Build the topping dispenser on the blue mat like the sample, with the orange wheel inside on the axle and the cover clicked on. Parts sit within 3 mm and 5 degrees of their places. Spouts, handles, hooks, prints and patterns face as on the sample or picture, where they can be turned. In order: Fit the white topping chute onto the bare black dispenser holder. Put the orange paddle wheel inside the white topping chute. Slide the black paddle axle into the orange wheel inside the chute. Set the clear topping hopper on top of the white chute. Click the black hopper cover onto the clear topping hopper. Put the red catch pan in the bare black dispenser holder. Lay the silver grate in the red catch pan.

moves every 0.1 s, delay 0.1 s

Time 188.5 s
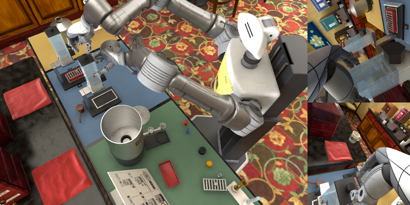C558 R425665417498600500402498522018t515527634i516575635m507547580r489544571e508639477 L427696418418520446555499416073t511494634i526404636m506404635r489457571e506631359

R502494499 L513496507
R502493500 L524493514
R502493500 L533490518501499499500e506495513
R502493500 L537487510504495495500
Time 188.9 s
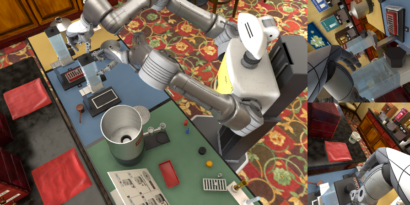C558 R425663417498600500402498522018t515526634i516575635m507547580r489544571e508638477 L432695422418520446555499416077t511495634i526403636m507402635r489457571e507629362

R501494499 L535485495507491490500
R501494498 L531483480509489488500
R501494498 L527482469509488488500
R501494499 L524483463510488489500
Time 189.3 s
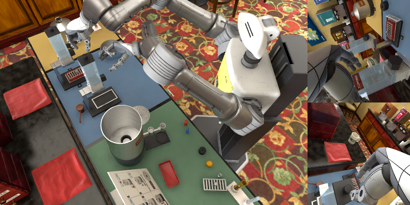C558 R425660417498600500402498522018t515526634i516575635m507547580r489544571e508637476 L447690421427534441563500422077t511495634i526403636m507402635r489457571e511623359

R501495499 L523483462511487489500
R502495500 L523483462511487489500
R502495500e501497497 L523483463511488490500
R501494500 L523483462512488490500
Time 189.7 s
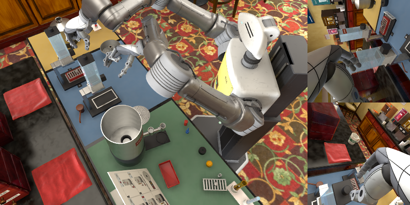C558 R425658417498600500402498522018t515526634i516575635m507547580r489544571e509636475 L458684406444554437575500434077t511495634i526403636m507402635r489457571e514617344

R501494499 L523483461512488491500
R501495499 L522484461512487491500
R502496500 L522484461513487492500
R502497500 L523484461513488492500
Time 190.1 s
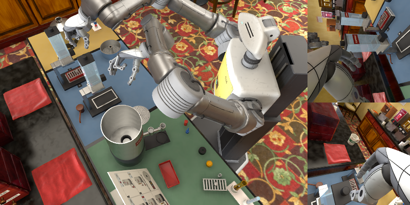C558 R425656417498600500402498522018t515526634i516575635m507547580r489544571e509635474 L468678391462570440585500447077t511495634i526403636m507402635r489457571e519614326

R502497500 L524483461513488493500
L523484461514488493500
L523484461514488494500
L523485460514487494500
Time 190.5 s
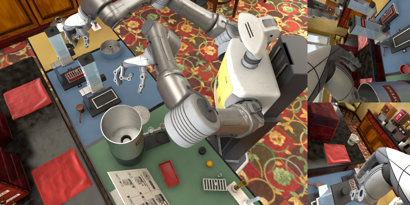C558 R425655417498600500402498522018t515526634i516575635m507547580r489544571e509634474 L479672375479584451592500462077t511495634i526403636m507402635r489457571e527615305

L524485461514487495500
L524485461514488496500
L524484461514488496500e535514457
L524485460515488497500
